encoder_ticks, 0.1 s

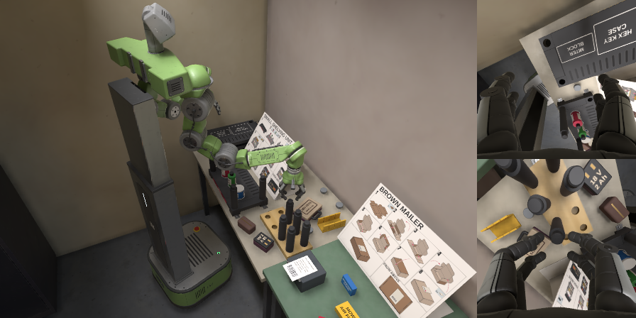R joints 51 -14 58 64 54 -140 -131, 337 -511 936, 0 0 -100, -70 71 0, 36, tips 18 -26 147, 18 26 147, -18 26 147, -18 -26 147. L joints 15 -34 83 65 116 152 -119, 421 288 1000, 0 0 -100, 77 -64 0, 126, tips 18 74 147, 18 -74 147, -18 -74 147, -18 74 147. Torso joints 794. Base. Camera -517 -1230 2022, 48 62 -62, 78 -63 -3
2625,1893,2712,2781,2664,451,557,36,18,-26,147,18,26,147,-18,26,147,-18,-26,147,2219,1667,2991,2790,3372,3781,695,126,18,74,147,18,-74,147,-18,-74,147,-18,74,147,794,0,0,2048

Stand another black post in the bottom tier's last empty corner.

2625,1895,2702,2784,2658,459,550,36,18,-27,147,18,26,147,-18,27,147,-18,-27,147,2219,1667,2991,2790,3372,3781,695,126,18,74,147,18,-74,147,-18,-74,147,-18,74,147,794,0,0,2048
